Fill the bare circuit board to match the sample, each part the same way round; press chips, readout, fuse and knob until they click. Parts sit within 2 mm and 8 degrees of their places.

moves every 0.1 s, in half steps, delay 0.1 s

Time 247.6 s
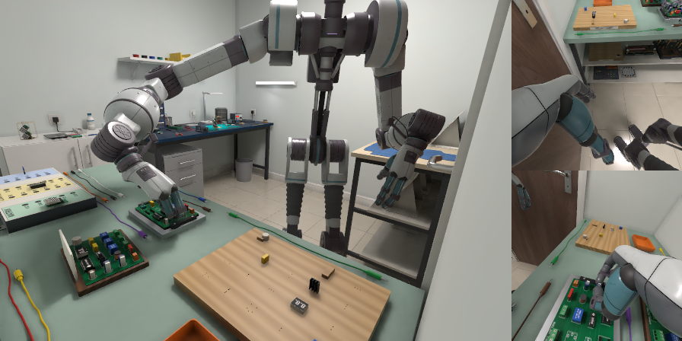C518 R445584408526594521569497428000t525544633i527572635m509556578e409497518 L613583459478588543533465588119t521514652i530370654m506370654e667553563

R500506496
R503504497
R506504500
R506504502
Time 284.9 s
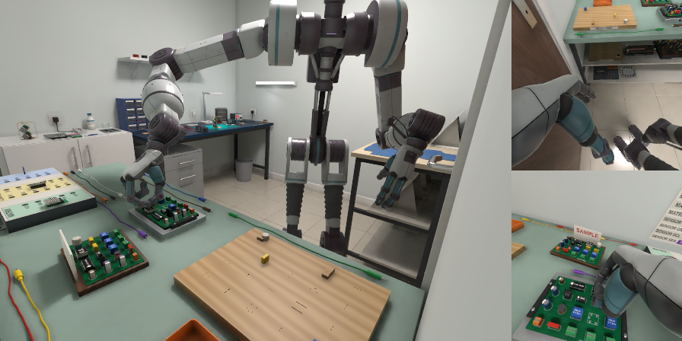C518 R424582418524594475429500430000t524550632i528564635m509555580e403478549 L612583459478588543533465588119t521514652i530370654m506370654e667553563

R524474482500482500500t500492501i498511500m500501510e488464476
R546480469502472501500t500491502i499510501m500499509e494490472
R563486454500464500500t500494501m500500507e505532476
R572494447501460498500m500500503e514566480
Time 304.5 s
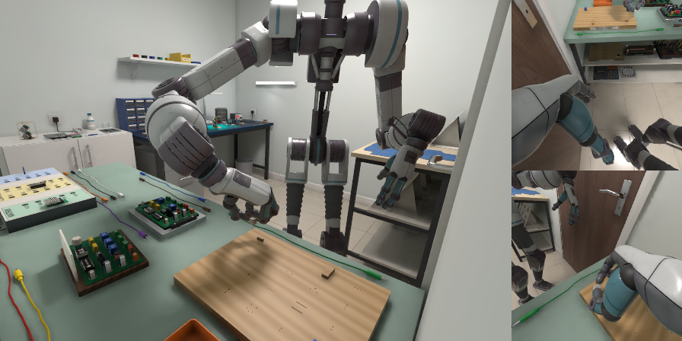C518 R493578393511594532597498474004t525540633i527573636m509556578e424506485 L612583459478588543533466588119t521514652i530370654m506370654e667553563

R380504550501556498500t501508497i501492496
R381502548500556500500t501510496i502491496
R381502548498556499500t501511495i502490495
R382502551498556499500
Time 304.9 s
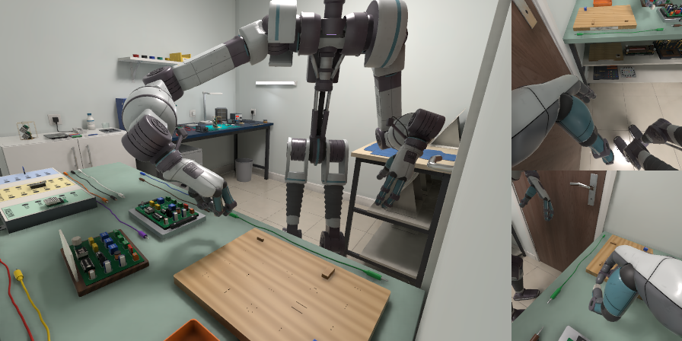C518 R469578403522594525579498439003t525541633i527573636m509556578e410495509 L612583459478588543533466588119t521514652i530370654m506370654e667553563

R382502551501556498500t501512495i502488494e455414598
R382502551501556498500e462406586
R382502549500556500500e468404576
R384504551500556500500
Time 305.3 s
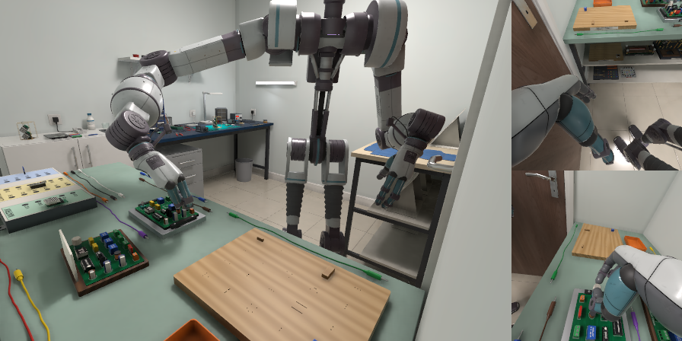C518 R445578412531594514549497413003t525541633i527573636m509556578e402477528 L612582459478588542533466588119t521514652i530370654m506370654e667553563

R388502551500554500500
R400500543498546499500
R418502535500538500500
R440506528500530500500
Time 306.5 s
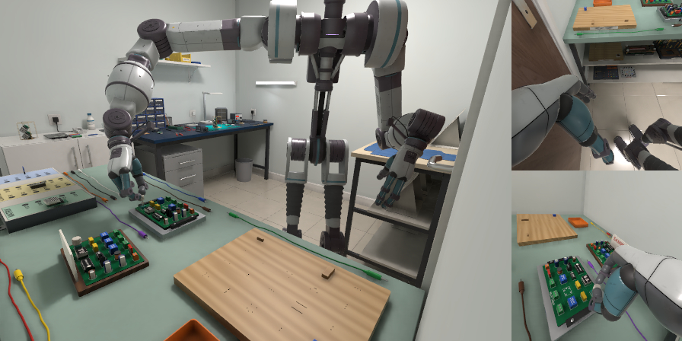C518 R414579425535594497500496400003t525541633i527573636m509556578e399455537 L612583459478588543533465588119t521514652i530370654m506370654e667553563

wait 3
R507502498501500503500
R512504496
R510506495501500503500
R503506499
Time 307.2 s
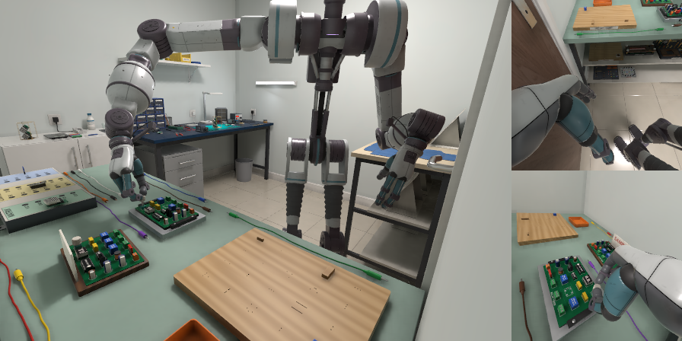C518 R415579424534594497500497400003t525541633i527573636m509556578e399456537 L612583459478588543533465588119t521514652i530370654m506370654e667553563

R500504500
R499506502
R500508500
R500510500t500507497i501492496
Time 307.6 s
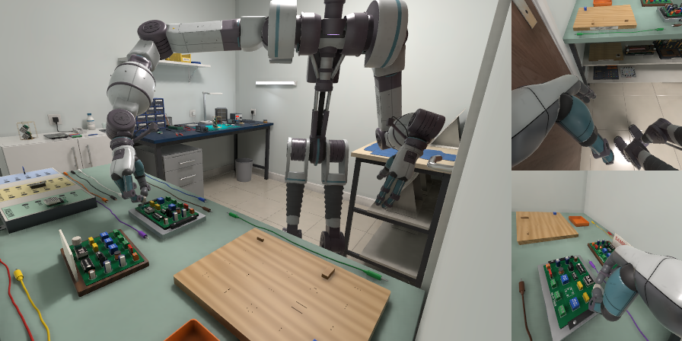C518 R416580424533594497500497400003t526541633i527573636m509556578e399457537 L612583459478588543533465588119t521514652i530370654m506370654e667553563

Rt500509496
Ri502491496
R497504501t501511495i502490495
Rt501509496i502491496
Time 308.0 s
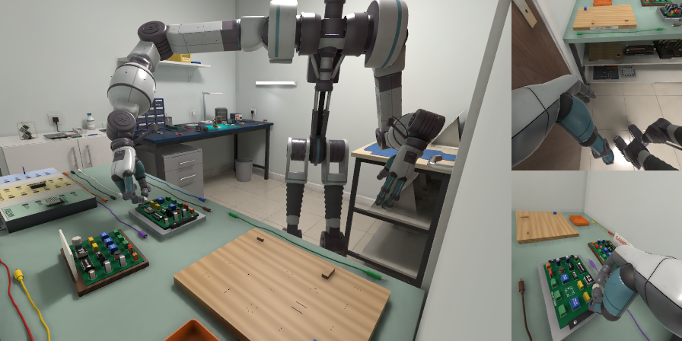C518 R416581424533594497500497400003t526541633i527573636m509556578e399457536 L612583459478588543533465588119t521514652i530370654m506370654e667553563

Rt501511495i502489495
R500504500
R503506499i502489494
hold
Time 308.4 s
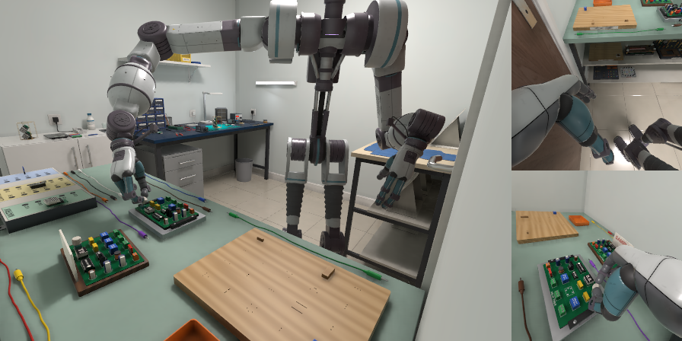C518 R416581424533594497500497400003t526541633i527573636m509556578e399458536 L612583459478588543533465588119t521514652i530370654m506370654e667553563

R500504500
hold
hold
R499502502
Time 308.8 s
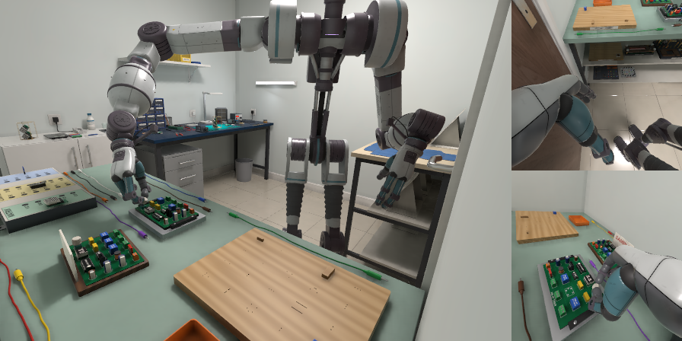C518 R416581424533594497500497400003t526541633i528573636m509556578e399458536 L612583459478588543533465588119t521514652i530370654m506370654e667553563

R498502506
R498502506
hold
R497504501
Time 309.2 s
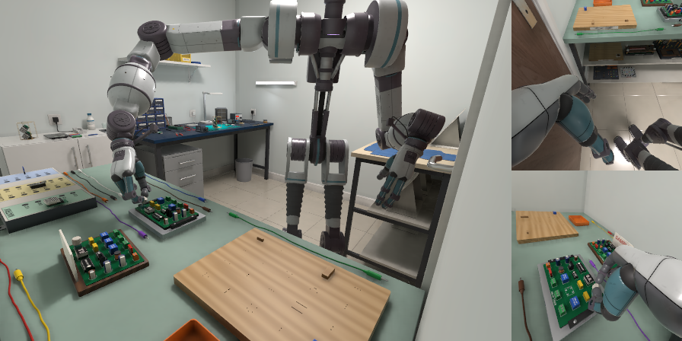C518 R416581424533594497500497400003t526541633i528573636m509556578e399457536 L612583459478588543533465588119t521514652i530370654m506370654e667553563

hold
R498504499
R498504499
R501504498
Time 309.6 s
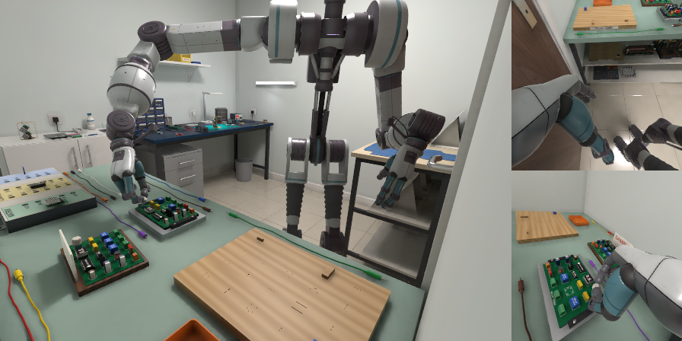C518 R415581424533594497500497400003t527541633i528573636m509556578e399457536 L612583459478588543533465588119t521514652i530370654m506370654e667553563

hold
R502504501
R501502503
R500502504
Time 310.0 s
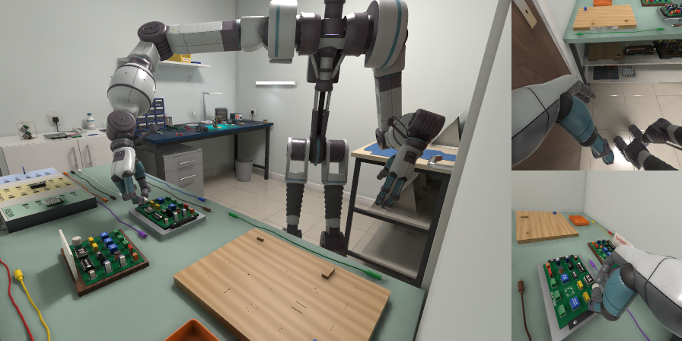C518 R416581424533594497500497400003t526541633i528573636m509556578e399458536 L612583459478588543533465588119t521514652i530370654m506370654e667553563

hold
R499504504
R497506501
hold
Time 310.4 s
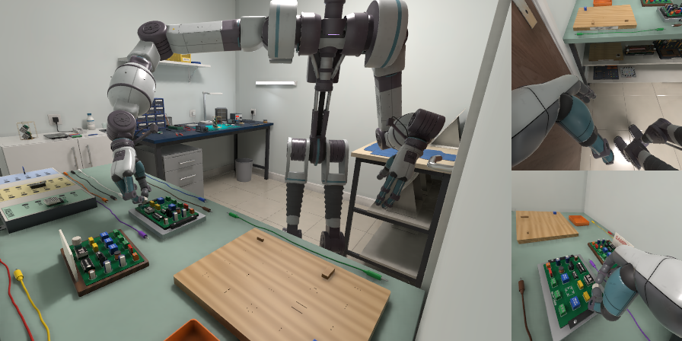C518 R416581424533594497500497400003t526541633i528573636m509556578e399457536 L612583459478588543533465588119t521514652i530370654m506370654e667553563

hold
hold
R497504503
R495502502
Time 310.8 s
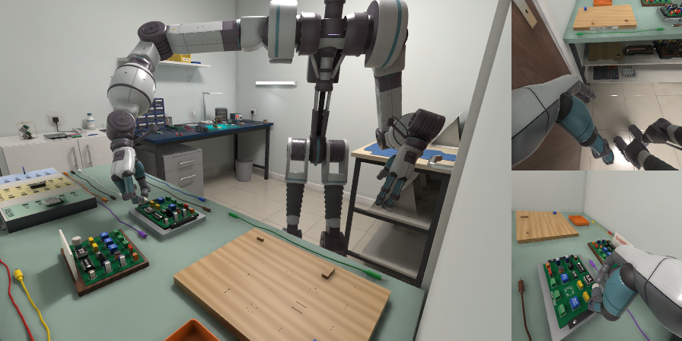C518 R416581424533594497500497400003t526541633i528573636m509556578e399457536 L612583459478588543533465588119t521514652i530370654m506370654e667553563

hold
R498504499
R501504498
R503504499
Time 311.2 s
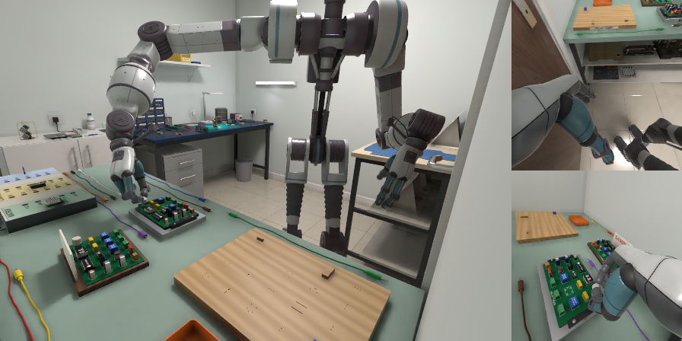C518 R415581424533594497500497400003t527541633i528573636m509556578e399458536 L612583459478588543533465588119t521514652i530370654m506370654e667553563

hold
R503504503
hold
R500502506
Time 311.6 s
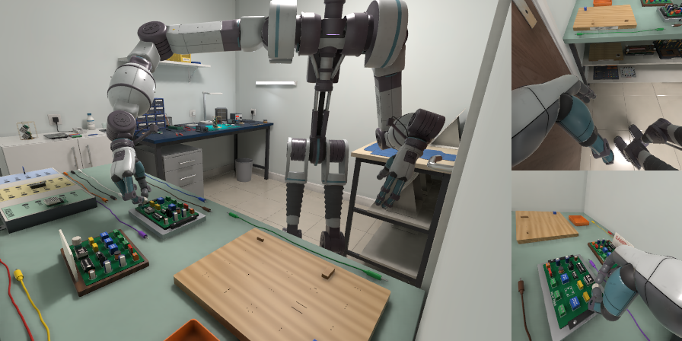C518 R416581424533594497500497400003t526541633i528573636m509556578e399457536 L612583459478588543533465588119t521514652i530370654m506370654e667553563

R498504506
R496504505
R497504503
R496506500
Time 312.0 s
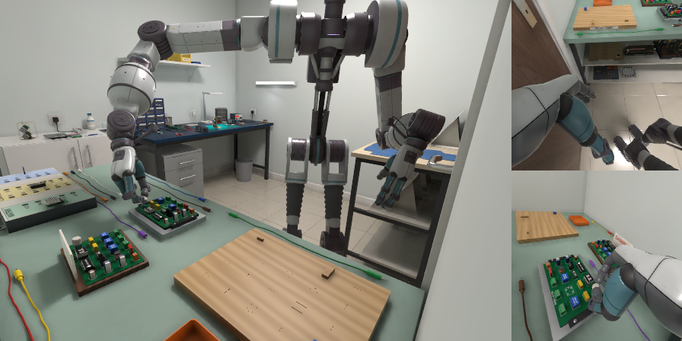C518 R415581425533594497500497400003t526541633i528573636m509556578e399457537 L612583459478588543533465588119t521514652i530370654m506370654e667553563

R498506499
R502508501
R502506501
hold
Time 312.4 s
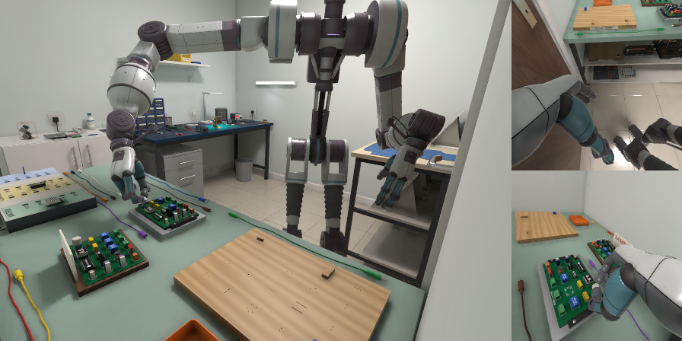C518 R415581424533594497500497400003t526541633i528573636m509556578e399457537 L612583459478588543533465588119t521514652i530370654m506370654e667553563

hold
hold
R500504500
R501504498
R503502499
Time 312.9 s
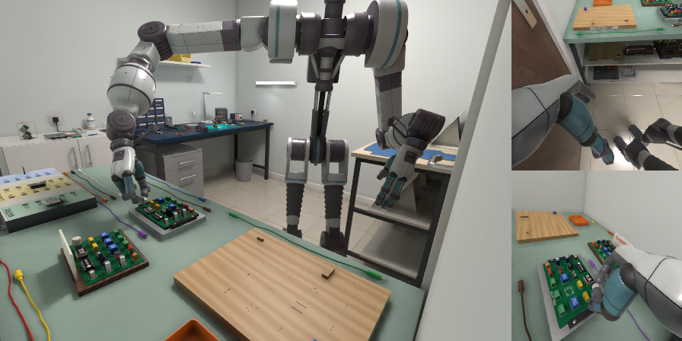C518 R416581424533594497500497400003t526541633i528573636m509556578e399458536 L612583459478588543533465588119t521514652i530370654m506370654e667553563

R503502503
R502502505
R502502507i501490495
R498504506t501512495i501489495
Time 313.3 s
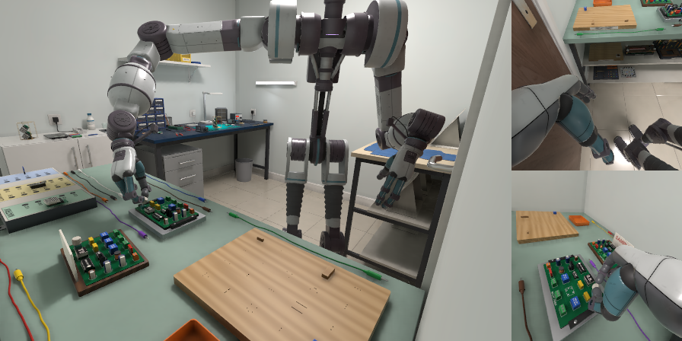C518 R416581425533594497500497400003t526541633i528573636m509556578e399457537 L612583459478588543533465588119t521514652i530370654m506370654e667553563

R496504505
R494506504t501512494
R493506502
R496506499
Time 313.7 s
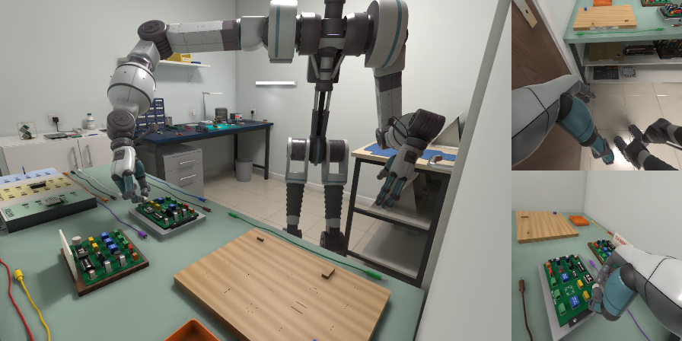C518 R415581425533594497500497400003t526541633i527573636m509556578e399457537 L613583459478588543533465588119t521514652i530370654m506370654e667553563

R500506496
R501506496
R503506497
R502506501
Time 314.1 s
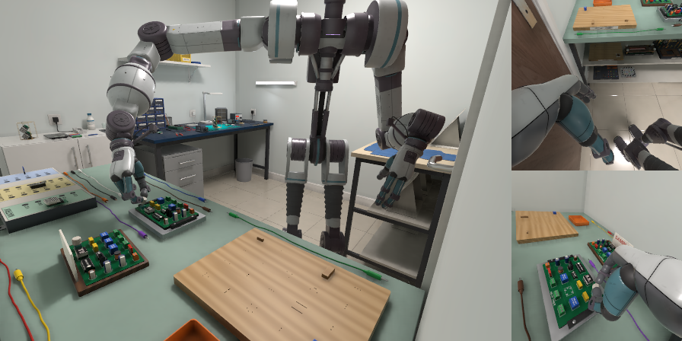C518 R416581424533594497500497400003t526541633i527573636m509556578e399458536 L612583459478588543533465588119t521514652i530370654m506370654e667553563

R500506504
hold
R499506504
hold
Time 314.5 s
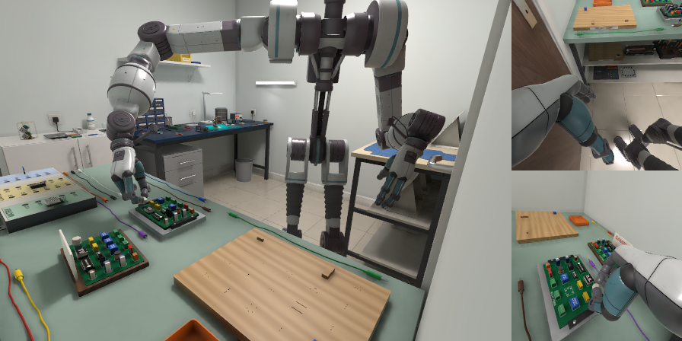C518 R416581424533594497500497400003t526542633i527573636m509556578e399457536 L612583459478588543533465588119t521514652i530370654m506370654e667553563

hold
hold
R499500502
R499492502
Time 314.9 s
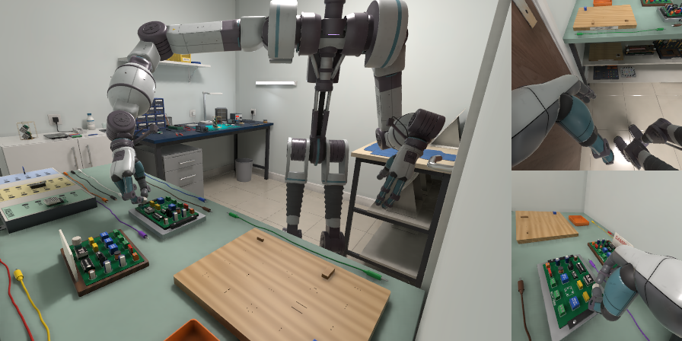C518 R416581424533594497500497400003t526542633i527573636m509556578e399457536 L612583459478588543533465588119t521514652i530370654m506370654e667553563

R500488500
R501488498t501508496i502492496
R502494501t501505497i501495497
hold
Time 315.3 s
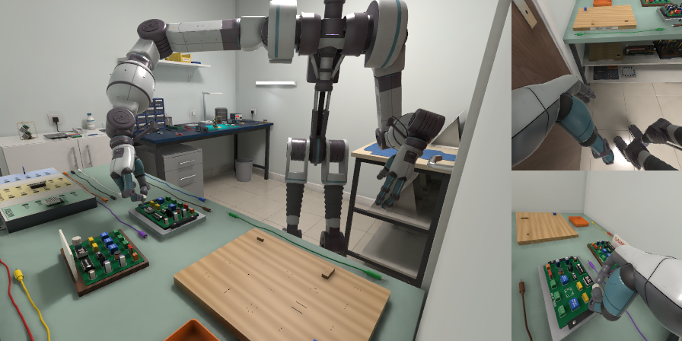C518 R416579424533594497500497400003t526541633i527573636m509556578e399455537 L612583459478588543533466588119t521514652i530370654m506370654e667553563

hold
Rt500506498i501495498
hold
R500500500501498498500
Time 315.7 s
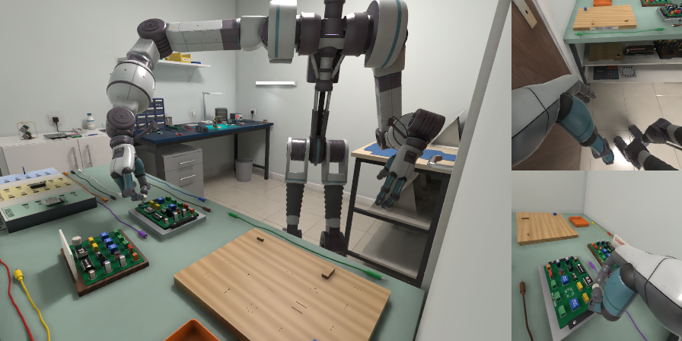C518 R415579424533594497500497400003t526541633i527573636m509556578e399455537 L612583459478588543533465588119t521514652i530370654m506370654e667553563

R500498500500498494500
R498500499500496489500
R496500499502496484500
R496500499502494479500
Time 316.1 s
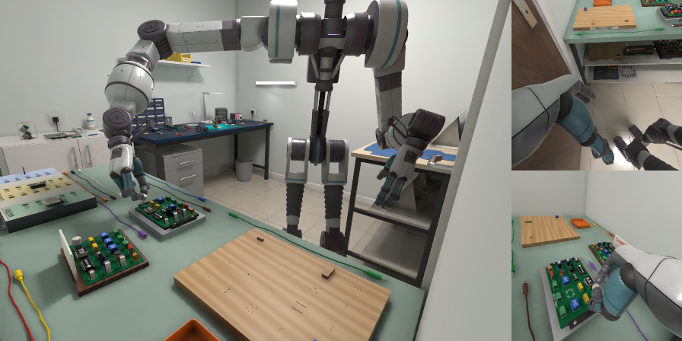C518 R416579424540592499502498400003t526542633i527573636m509556578e399458536 L612583459478588543533465588119t521514652i530370654m506370654e667553563

R494500498501492475500
R494502498502492473500
R494504498503492471500t501507497i501494497
R497504497504492474500t501508496i501493496
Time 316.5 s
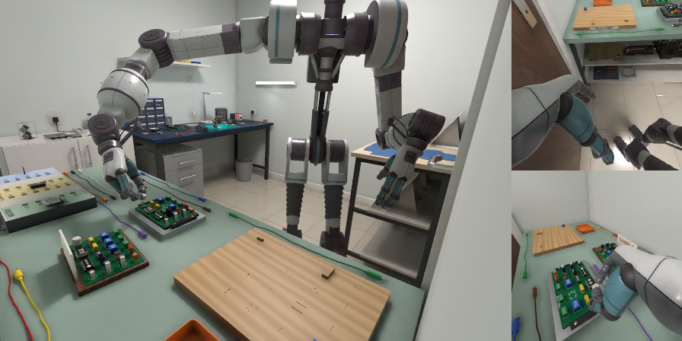C518 R415578424556583502507498400003t526542633i527573636m509556578e400467535 L612583459478588543533466588119t521514652i530370654m506370654e667553563

R497506497503492475500t501509496i501491496
R497504497504492480500t501510495
R498506499504494484500t501511495i502489495
R500502500502496488500t501512494i502489494e508536495
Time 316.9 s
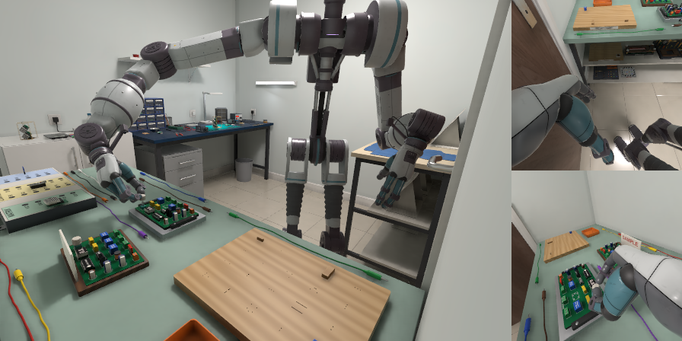C518 R415579424567574507512499401002t526542633i527573636m509556578e402477532 L612583459478588543533465588119t521514652i530370654m506370654e667553563

R500502500501498492500t501508496i502492496
R499502502502498494500t501505497i501495497
hold
R500502500500500500500
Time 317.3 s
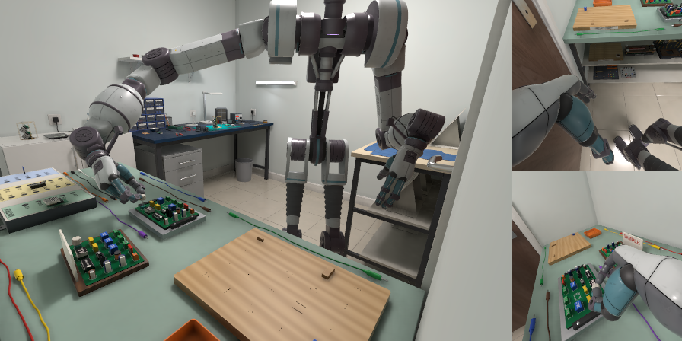C518 R415579424570570509514499401003t526541633i527573636m509556578e403481532 L612583459478588543533465588119t521514652i530370654m506370654e667553563

hold
hold
hold
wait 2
R498502499499500491500e508528501
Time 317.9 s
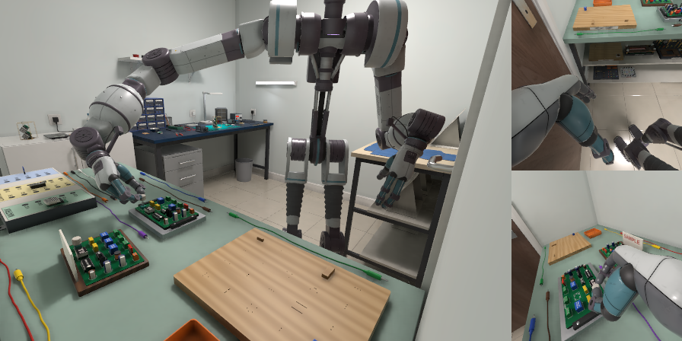C518 R415579424570571509513499401003t526541633i527573636m509556578e403481532 L612583459478588543533465588119t521514652i530370654m506370654e667553563

R496504499499500485500
R497508501499500487500t500506497e514546501
R498504499e509528504
R502504501501500498500e507514505
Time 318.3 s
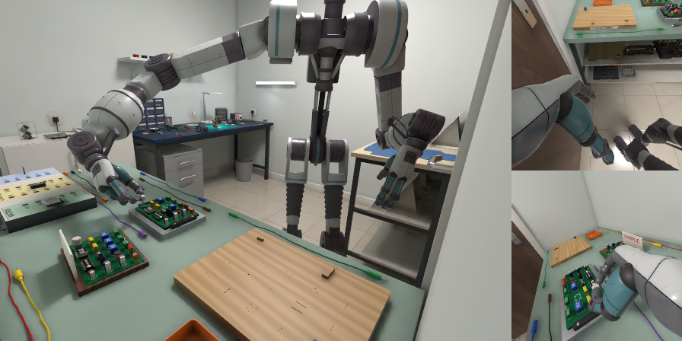C518 R415579424575565508513497401003t526541633i527573636m509556578e405489532 L612583459478588543533465588119t521514652i530370654m506370654e667553563

R500500500
hold
hold
hold
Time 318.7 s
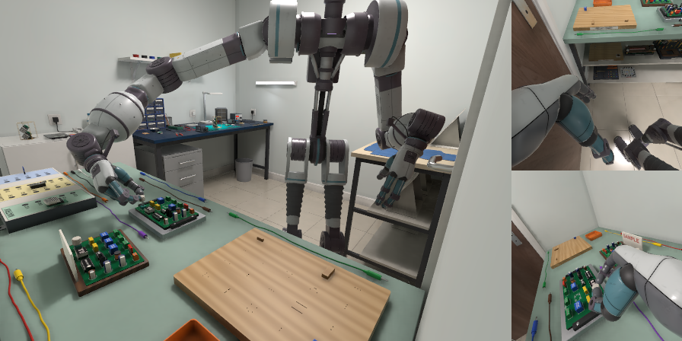C518 R415580424575565508513498401003t526541633i527573636m509556578e405490532 L612583459478588543533465588119t521514652i530370654m506370654e667553563

hold
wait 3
R500502500
Re503510503
R500502500
